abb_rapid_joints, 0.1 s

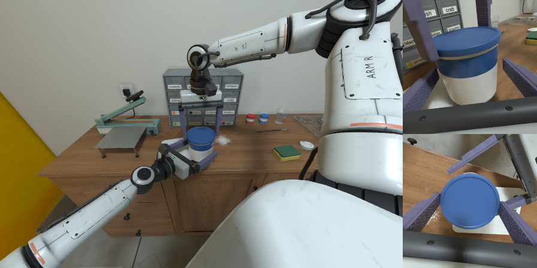R joints -24 130 22 102 -56 76 -120, 426 -372 940, 0 0 -100, 59 81 0, 115. L joints 68 -10 -92 66 137 -9 111, 425 -372 872, 6 -98 -18, -100 -6 0, 128. Torso joints 255. Camera 131 -64 1240, 56 -59 -58, -72 -69 0
T_ROB_R: MoveAbsJ [-23.7,130.2,21.5,102.0,-55.5,76.3,-120.0], vmax, fine, tool0;
T_ROB_R: g_MoveTo 114.9;
T_ROB_L: MoveAbsJ [67.8,-10.0,-92.4,66.3,137.0,-8.9,111.0], vmax, fine, tool0;
T_ROB_L: g_MoveTo 128.0;
Set_torso [254.5];

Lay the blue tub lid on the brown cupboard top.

T_ROB_R: MoveAbsJ [-23.6,130.1,21.5,101.9,-55.5,76.4,-120.1], vmax, fine, tool0;
T_ROB_R: g_MoveTo 100.0;
T_ROB_L: MoveAbsJ [67.5,-11.5,-92.3,64.4,136.8,-8.6,110.9], vmax, fine, tool0;
T_ROB_L: g_MoveTo 88.0;
